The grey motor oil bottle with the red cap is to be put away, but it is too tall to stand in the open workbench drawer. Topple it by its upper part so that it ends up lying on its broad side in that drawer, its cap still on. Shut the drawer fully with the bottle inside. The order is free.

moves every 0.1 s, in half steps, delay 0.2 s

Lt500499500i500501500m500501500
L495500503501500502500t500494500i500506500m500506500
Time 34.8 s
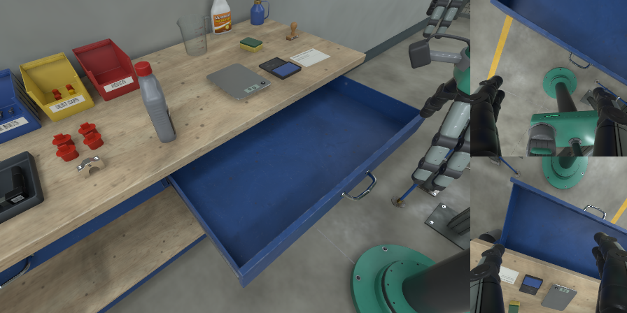C549 R617556403500600500456500410126t500425646i512574647m488574647e673477376 L569563309500600500544500590126t500575645i512426647m488426647e623482279

L486500508502500503500t500488500i500512500m500512500
L472502516505500509500t500489500i500511500m500511500
L457502526508500514500t500491500i500511500m500511500
L442502535511502519500t500493500i500511500m500511500
L427504541511502524500t500494500i500511500m500511500
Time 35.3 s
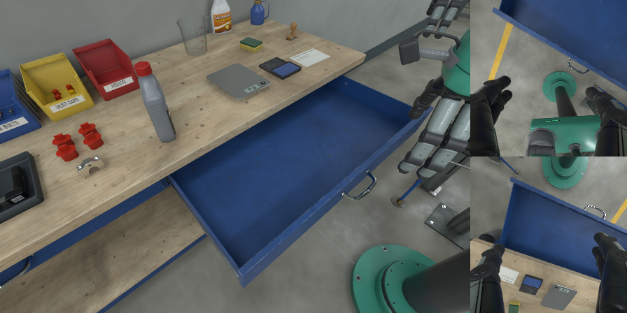C549 R617556403500600500456500410126t500425646i512574647m488574647e673477376 L564563312495600503544500590107t500563646i512438647m488438647e622482280

L416506547513500527500t500494500i500511500m500511500
L414506550515500531500t500494500i500504500m500504500
L414504550515502531500t500493500i500504500m500504500
L413502549517502530500i500500499m500500499
L411504550518502531500t500495500i500508500m500508500
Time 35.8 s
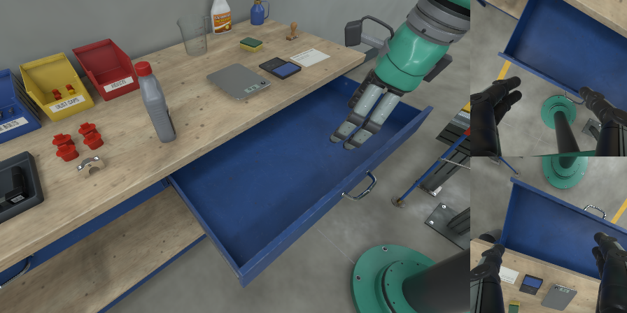C549 R617556403500600500456500410126t500425646i512574647m488574647e673477376 L543564324474596513545500589084t500553646i512452647m488452647e616486284

L411506550515500531500t500501500i500502500m500502500
L411506550514500529500t500499499
L412506551514502529500t500488499i500508499m500508499
L412504551514502529500t500498500i500499500m500499500
L409504551515500526500t500501500
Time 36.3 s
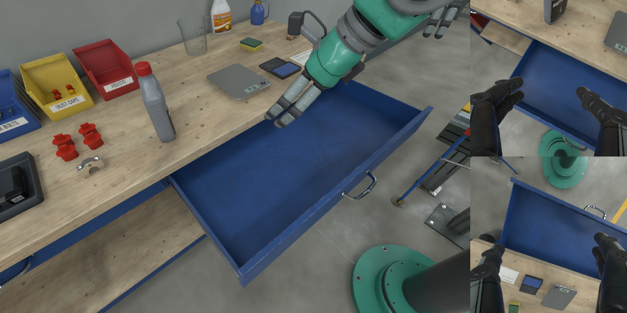C549 R617556403500600500456500410126t500425646i512574647m488574647e673477376 L518565338452584526546499589076t500549646i512456647m488456647e607493290

L409506551514500524500t500504500
L411504550512500525500
L412508551511500524500
L410504552513500523500
L411506550514502524500
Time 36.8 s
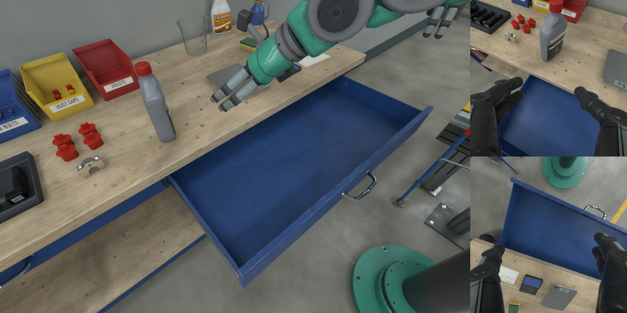C549 R617556403500600500456500410126t500425646i512574647m488574647e673477376 L493566353436569534547500588074t500547646i512455647m488455647e594504298

L413506549512502525500
L423506543510500522500
L435506536510500517500
L451504527508500514500
L469504518506500510500
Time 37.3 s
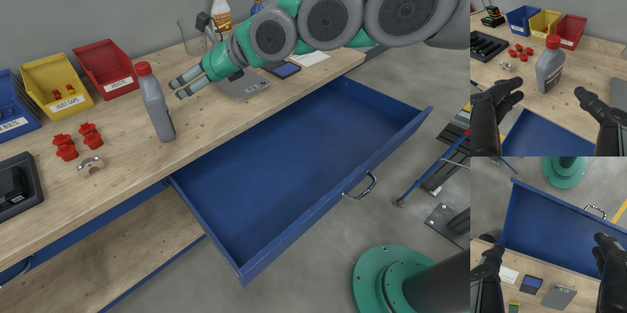C549 R617556403500600500456500410126t500425646i512574647m488574647e673477376 L470567365425553540547500588074t500547645i512455647m488455647e578519307

L484502511504500507500
hold
L498500501
hold
hold
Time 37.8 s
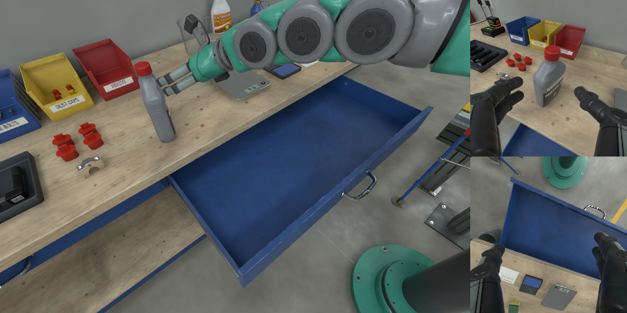C549 R617556403500600500456500410126t500425646i512574647m488574647e673477376 L464567369423548542547500588074t500547645i512455647m488455647e573526309

L496500505502500503500
L487502510504500507500
L471508518507500512500
L457512529511500519500
L449512535513500523500
L444512536512500525500
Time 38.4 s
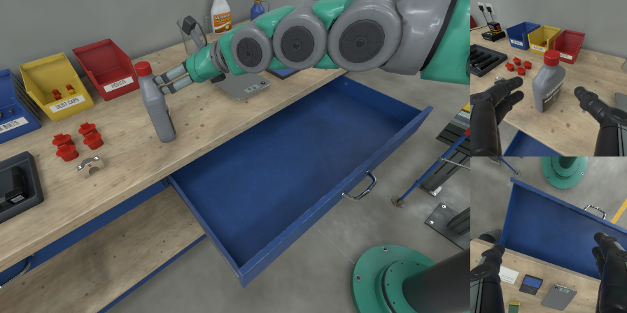C549 R617556403500600500456500410126t500425646i512574647m488574647e673477376 L461568371420542543547500588074t500547645i512455647m488455647e571530311

L447516532512498525500
L449508528513500523500
L450514521511500519500
L454506521511500519500
R500500500 L463506516507500517500
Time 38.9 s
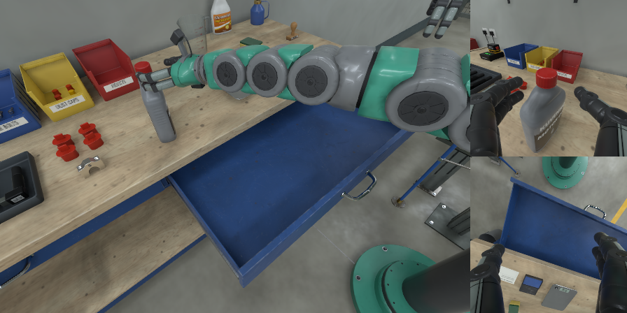C549 R617556402500600500456500410126t500425646i512574647m488574647e673477376 L446571381414522546547500588075t500547645i512455647m488455647e561550317

L475506509506500510500
R500500500 L487500505504500507500
L495504503
hold
hold
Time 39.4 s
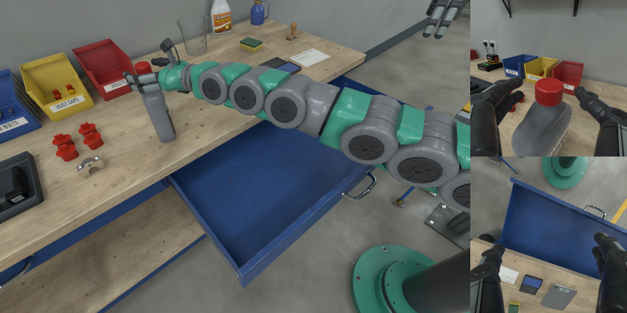C549 R617556403500600500456500410126t500425646i512574647m488574647e673477376 L438572385412510547548500588075t500547645i512455647m488455647e554569320

Lt500499500i500501500m500501500
Lt500494500i500506500m500506500
Lt500488500i500512500m500512500
Lt500488500i500512500m500512500
Lt500488500i500512500m500512500
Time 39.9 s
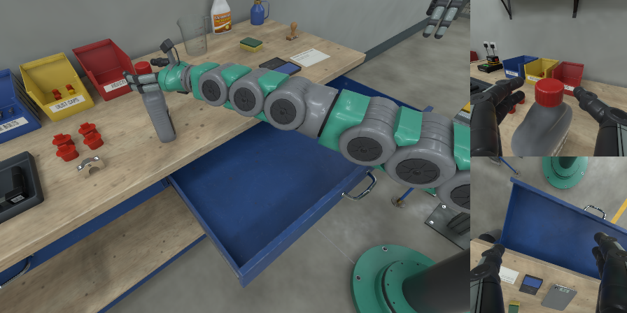C549 R617556403500600500456500410126t500425646i512574647m488574647e673477376 L438572385412509547548500588068t500543646i512458647m488458647e554569320

Lt500488500i500512500m500512500
Lt500488500i500512500m500512500
Lt500495499i500504499m500504499
Lt500487495i500510497m500510497
Lt500476489i500518493m500517493
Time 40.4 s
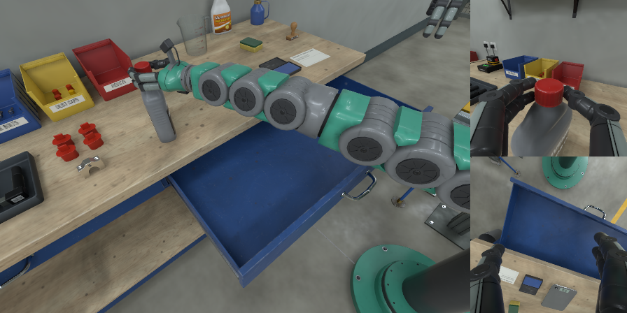C549 R617556403500600500456500410126t500425646i512574647m488574647e673477376 L438572385412509547548500588033t500526646i512475647m488476647e554569320

Lt500470486i500523491m500522491
L502494499t500472487m500521492
L502482499t500472487i500524491m500522492
L507460496
L517432493501500502500
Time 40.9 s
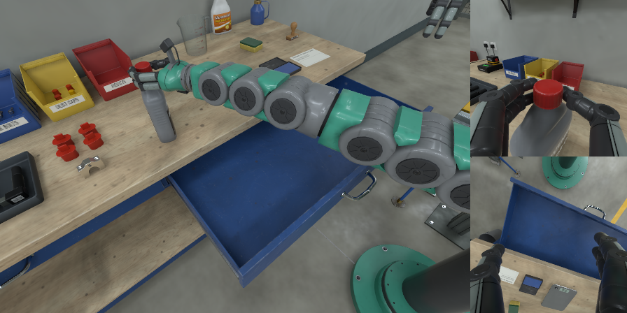C549 R617556403500600500456500410126t500425646i512574647m488574647e673477376 L438572385412509547547500588028t500523644i512477646m488478645e554569320

L522430490i500523492
L519444489
L511466491
L505482497
hold
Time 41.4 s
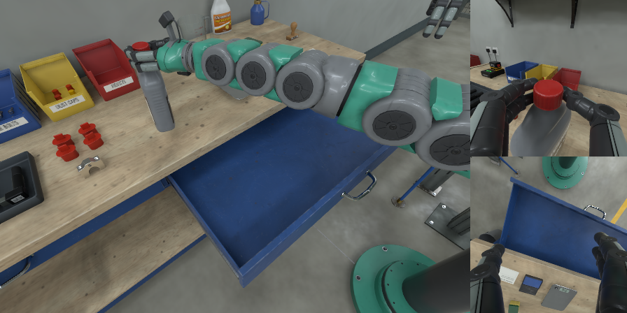C549 R617556403500600500456500410126t500425646i512574647m488574647e673477376 L442557383412508547547500588028t500523644i512478646m488478645e558555319

hold
hold
hold
hold
hold
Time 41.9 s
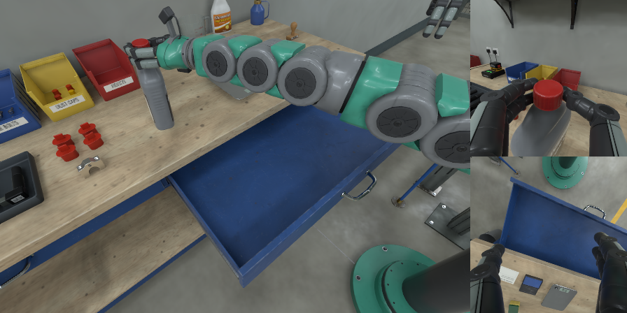C549 R617556403500600500456500410126t500425646i512574647m488574647e673477376 L443557383412509547547500588027t500523644i512478646m488478645e559554318

hold
hold
hold
hold
hold
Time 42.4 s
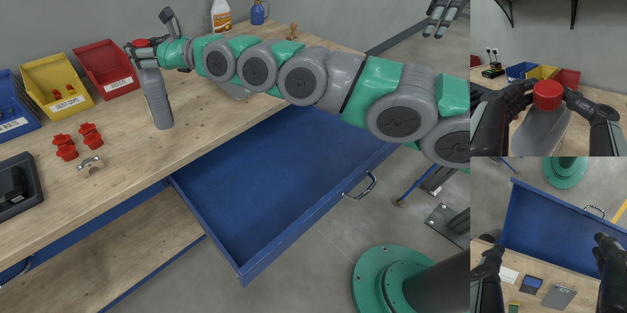C549 R617556403500600500456500410126t500425646i512574647m488574647e673477376 L443557383412509547547500588027t500523644i512478646m488478645e559554318

hold
hold
hold
hold
hold
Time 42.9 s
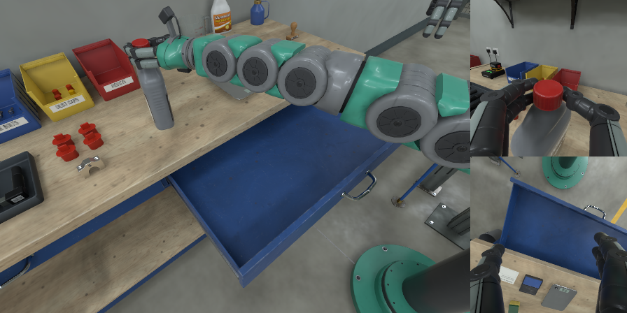C549 R617556403500600500456500410126t500425646i512574647m488574647e673477376 L443557383412509547547500588027t500523644i512478646m488478645e559553318

hold
Le503500505
hold
Le505502509
hold
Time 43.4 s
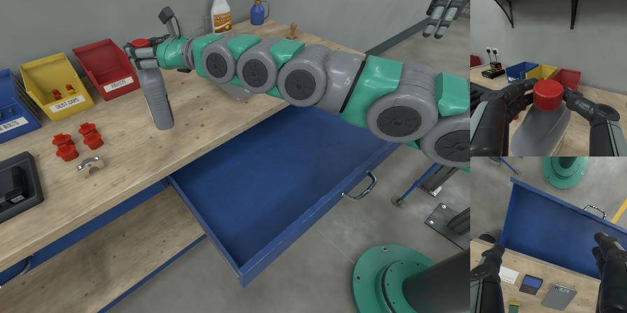C549 R617556403500600500456500410126t500425646i512574647m488574647e673477376 L443557383412509547548500588027t500523644i512478646m488478645e559553319

Le505506509
hold
Le504512511
Le505516513
L500500500e506522515
